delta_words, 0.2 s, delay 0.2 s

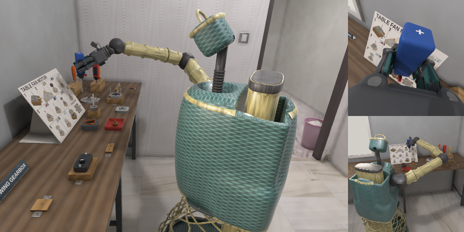R -486 288 1302, -79 46 -39, -45 -1 89, 42. Base. Camera 1397, 2 38 92, 100 -6 0

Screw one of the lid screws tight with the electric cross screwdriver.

R right 35 down 11 near 96 ccw 5 close 10 B500500500
